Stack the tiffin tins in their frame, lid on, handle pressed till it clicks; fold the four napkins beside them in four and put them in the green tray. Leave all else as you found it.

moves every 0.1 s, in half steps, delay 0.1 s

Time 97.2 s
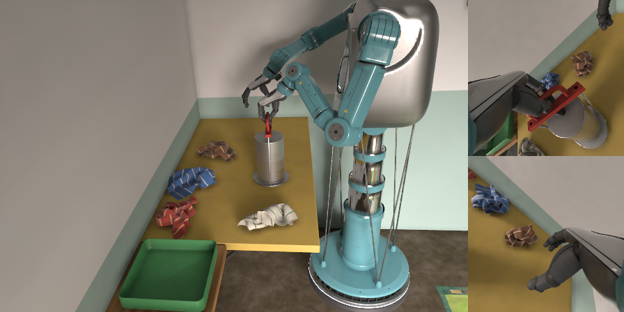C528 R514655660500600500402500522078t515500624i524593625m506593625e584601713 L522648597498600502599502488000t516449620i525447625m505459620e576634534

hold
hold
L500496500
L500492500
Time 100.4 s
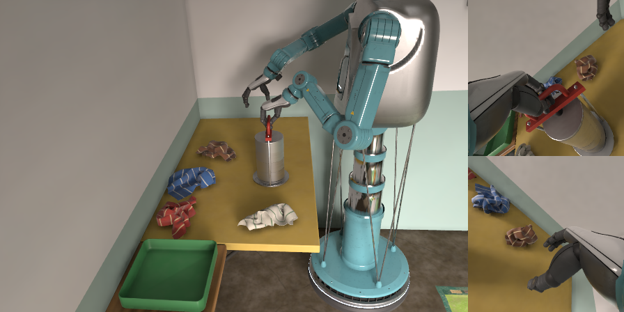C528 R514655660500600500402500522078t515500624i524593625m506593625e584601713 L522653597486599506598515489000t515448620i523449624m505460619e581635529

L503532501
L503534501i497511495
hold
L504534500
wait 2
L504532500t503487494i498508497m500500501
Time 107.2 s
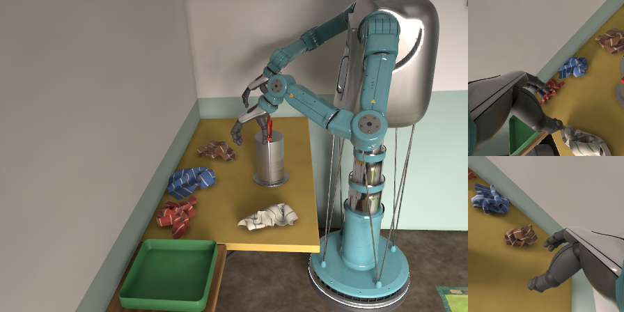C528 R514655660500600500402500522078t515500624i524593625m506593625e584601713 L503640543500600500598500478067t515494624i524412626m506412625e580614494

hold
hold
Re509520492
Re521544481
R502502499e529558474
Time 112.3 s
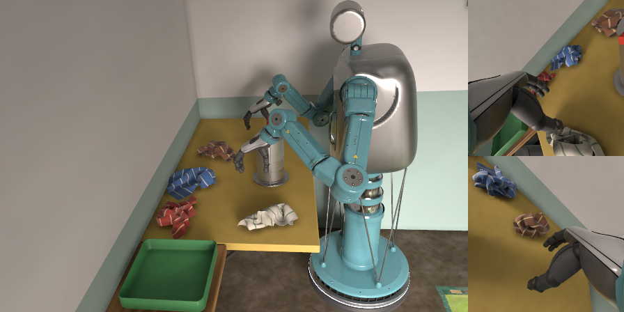C528 R514682660500600500403500522078t515500624i524593625m506593625e587682679 L503668543500600500598500478067t515494624i524412626m506412625e569652488

Re481518500 Le487512498
hold
R500502500e495506499 Le496504500
hold
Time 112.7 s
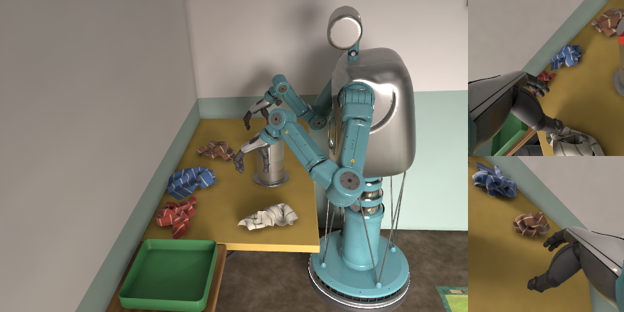C528 R514682660500600500403500522078t515500624i524593625m506593625e583685679 L503668543500600500598500478067t515494624i524412626m506412625e566654487

hold
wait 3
Rt500499500i500502500
Rt500495500i499506500m500504501
Rt500491500i498509500m499509501
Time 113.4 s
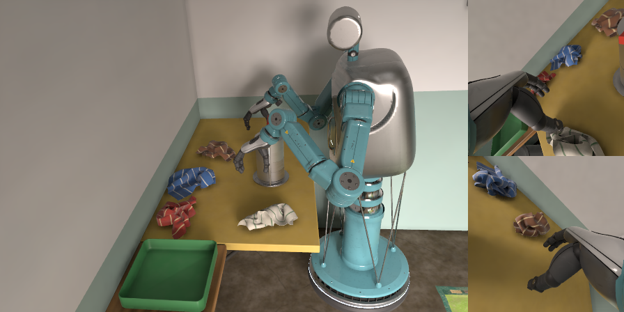C528 R514683660500600500403500522078t515500624i524594625m506593625e583686679 L503668543500600500598500478067t515494624i524412626m506412625e566655487

Rt500489499i497507499m498511500
Ri498506499m498509500
Ri499503499
hold
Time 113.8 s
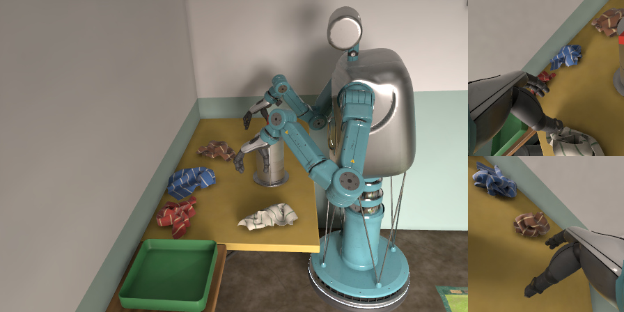C528 R514683660500600500403500522096t515489623i521602626m505604625e583686679 L503668543500600500598500478067t515494624i524412626m506412625e566655487

hold
R477498500501498502500t500502501i500498501m500498500e488492514
R451498499501494506500t500503501m500499500e473480530
R429498498502492508500t500509502i500494502m500497500e462468546
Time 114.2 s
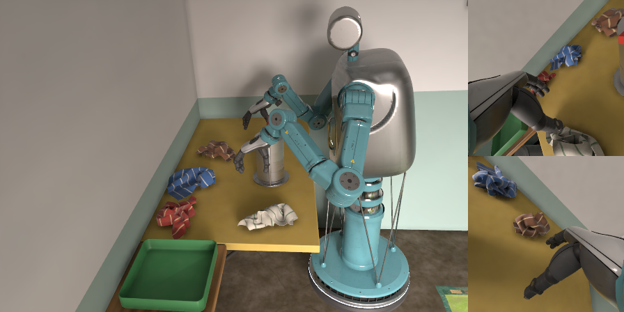C528 R512683660499600500402499522096t515488623i521605624m504606626e581685680 L503668543500600500598500478067t515494624i524412626m506412625e566655487

R416498496501492509500t500504501i500497501m500496500e454456553
R410498497502492511500t500505500i500492500m500491500e452450549
R408498498500490512500t500505500i500491500m500489500e459458524
R407500497500490512500t500510500i500491499m500489500e463466504
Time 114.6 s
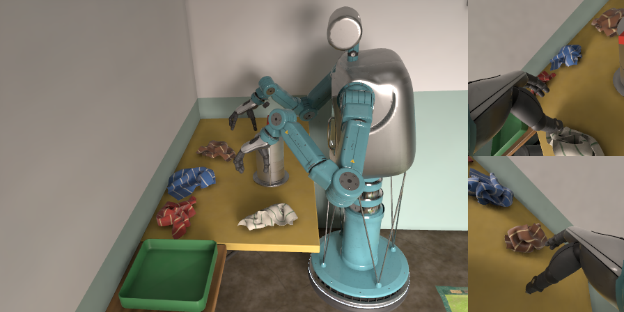C528 R495682660494600502401493516090t515495625i521599626m504601626e572676690 L503668543500600500598500478067t515494624i524412626m506412625e565655487

R406500495500492512500t500510500i500491500m500489500e460460503
R408500494501494513500t500510500i500497500m500495500e458452508
R410500497501494513500t500509500i500496500m500495500e461452505
R417506498500494512500t500503500i500497500m500495500e466464490
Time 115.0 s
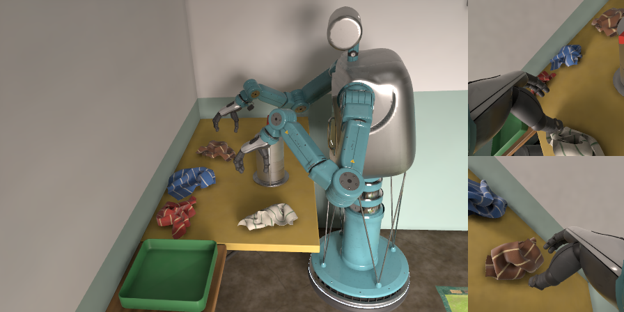C528 R475682659486599502402486510067t515506625i521588626m504588626e563667691 L503668543500600500598500478067t515494624i524412626m506412625e566655487

R425512495499496510500t500502500i500495500
R432520496499496510500t500502500m500495500
R434528495502496511500t500505500i500495500m500495500
R437534495502498511500t500503500m500495500
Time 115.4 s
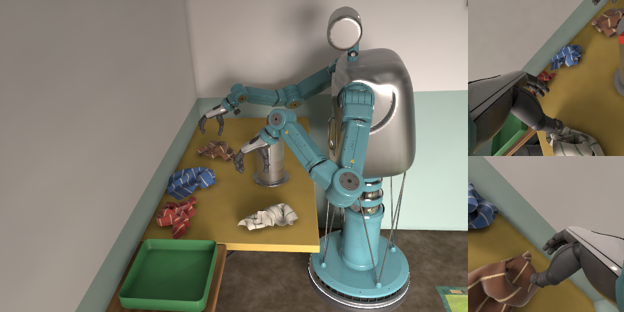C528 R458684659479598501402479507058t515510625i521583626m504583626e556660687 L503668543500600500598500478067t515494624i524412626m506412625e565655487

R439534494501498509500t500503500i500496500m500494500
R451530496500498507500t500503500i500495500
R467522496t500504500i500495500
R482512497500500504500t500504500
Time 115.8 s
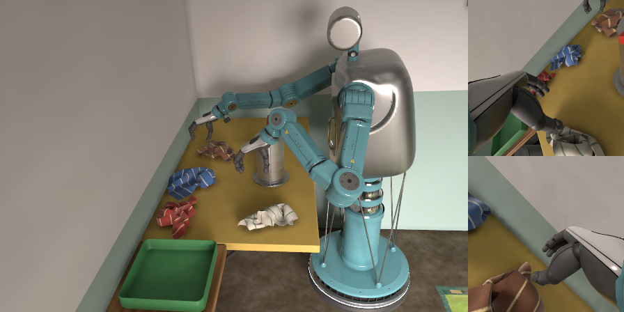C528 R445691658474597502404474505048t515514625i521579626m504576626e551655678 L503668543500600500598500478067t515494624i524412626m506412625e565655487

Rt500504499i500497499m500498499
Rt500502500i500500499m500500499
hold
Rt500499500i500501500m500501500
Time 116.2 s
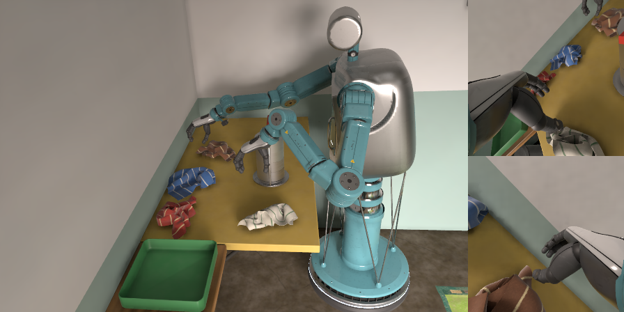C528 R443692658472596502404472505041t515519625i521575625m504575625e550653676 L503668543500600500598500478067t515494624i524412626m506412625e566655487

hold
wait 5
R495510499
R490520499e491484489
R487528498e487480487
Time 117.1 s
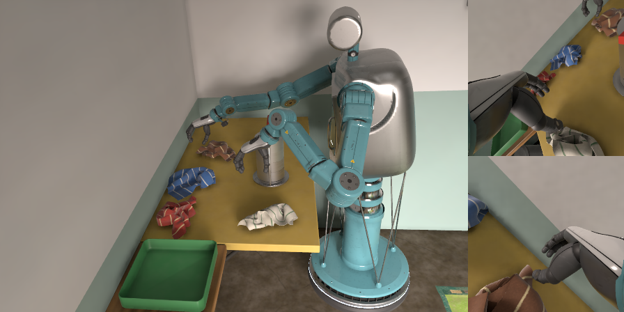C528 R442694658472596502404472505042t515518624i521575625m504576625e549653675 L503668543500600500598500478067t515494624i524412626m506412625e566655487

R488534500e489480481
R493532500e492486482
R498524501e496492486
R500522500e496494486
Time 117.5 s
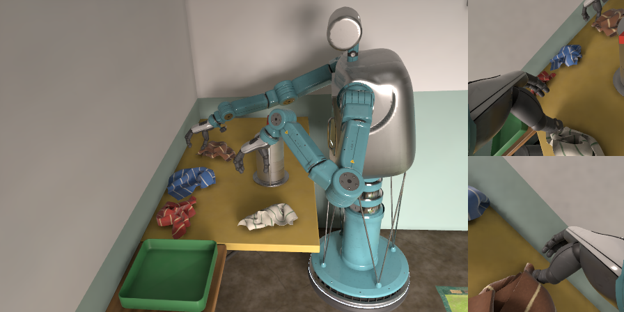C528 R440701658472596502404472505042t515518624i521575625m504576625e547649672 L503668543500600500598500478067t515494624i524412626m506412625e565655487

R500522500e497492483
R500518500e496492486
R500512500
R500506500
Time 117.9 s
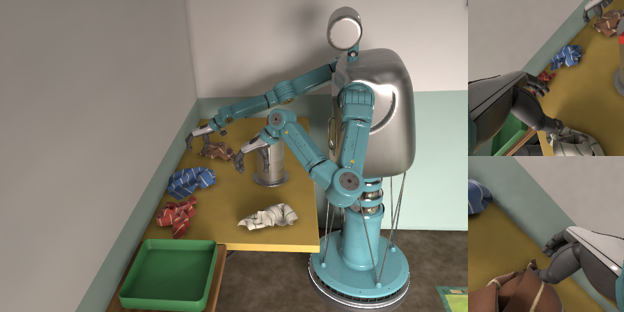C528 R440705658472596502404472505042t515518624i521575625m504576625e546648669 L503668543500600500598500478067t515494624i524412626m506412625e565655487

hold
R500502500
Rt500503500i500498500m500498500
Ri500499500m500499500
Rt501512498i500493499m500497499
Rt500501500i500500501m500501500
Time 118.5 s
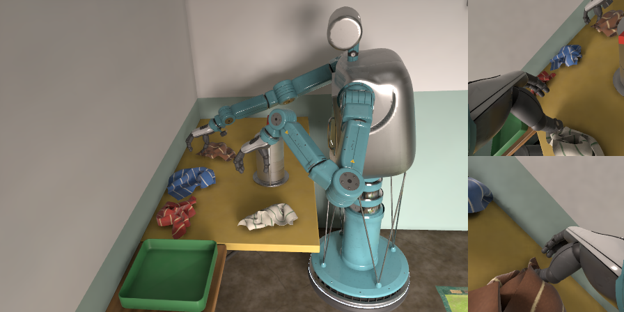C528 R440705658472596502404472505039t515521624i521574625m504574625e546647668 L503668543500600500598500478067t515494624i524412626m506412625e566655487

Rt501508499i500495500m500497500
R502500499t500496501i500501501m500499501
Rt500502500i500497499m500499500
Rt501511498i500491498m500496499
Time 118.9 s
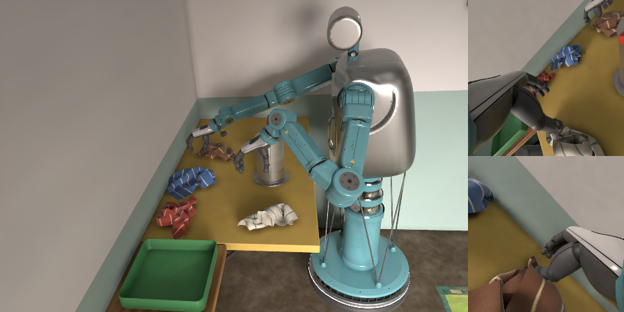C528 R441705657472596502404472505031t515525624i521571625m504572625e546647668 L503668543500600500598500478067t515494624i524412626m506412625e566655487

R501502502t500503500i500495500m500496500
Rt500502501
R503502501t499499501i500499501m500495501e499498510
R502502499t500501500i500496500e500498512
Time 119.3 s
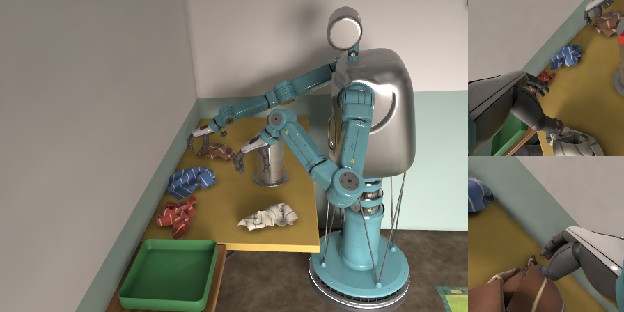C528 R441706658472596502404472505023t515529624i521566625m504569625e546648669 L503668543500600500598500478067t515494624i524412626m506412625e566655487

R502502499t500503500i500495500m500493500e501500509
R502504499t500503500i500495500e501502506
R503502501i500495500m500495500e500500504
R503502501t500503500i500495500m500495500e500500504
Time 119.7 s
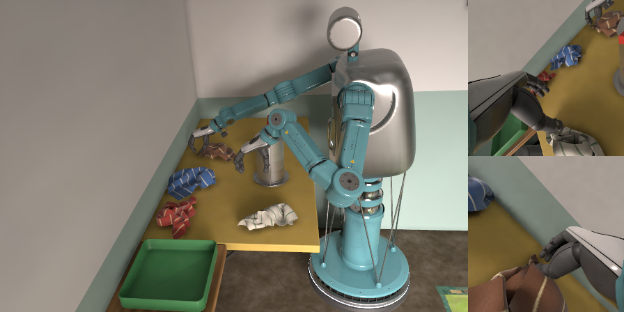C528 R441706657472596502404472505013t515532624i521560625m504562625e546648671 L503668543500600500598500478067t515494624i524412626m506412625e565655487

R502504499t500503500i500495500m500495500e500500504
Rt500503500i500495500m500495500e499500503
Rt500503500i500495500m500495500
Rt500503501i500495500m500495500
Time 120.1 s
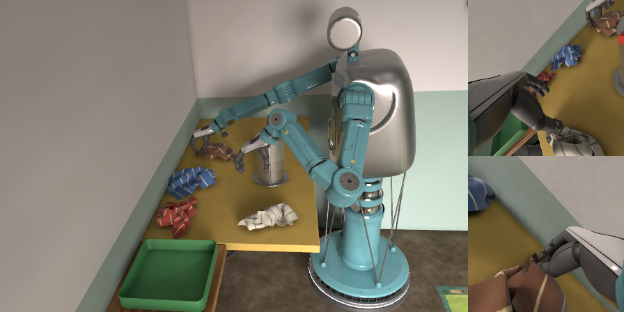C528 R442706657472596502404472505004t515536624i521555626m504556625e546648672 L503668543500600500598500478067t515494624i524412626m506412625e565655487

Rt500503501i500494500m500495500
Rt500504500i500494499m500495500
Rt500506500m500495500
Rt500507500m500495500
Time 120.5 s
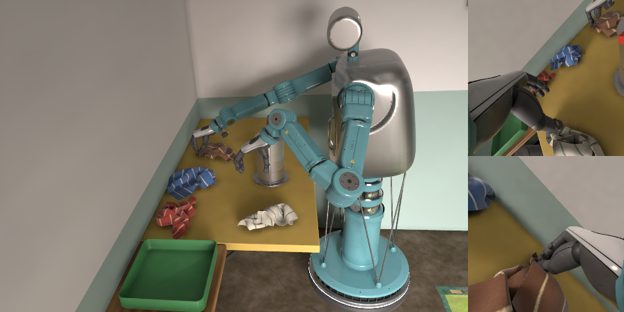C528 R442706657472596502404472505000t515539625i521549625m504550626e546648672 L503668543500600500598500478067t515494624i524412626m506412625e565655487

Rt500507499
Rt500508498i500498499m500499499
Rt501513495i499491497m500496498
Rt502524489i498483493m501492495
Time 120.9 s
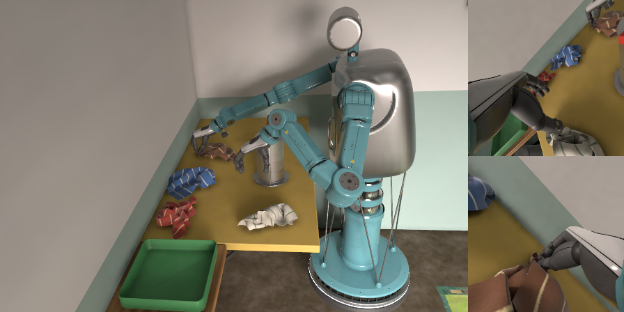C528 R442706657472596502404472505000t515541625i522551626m504548626e546648672 L503668543500600500598500478067t515494624i524412626m506412625e565655487

Rt504534482i496476488m501488493
Ri497476488m501488493
Rt505533482i498476488
Ri497477488
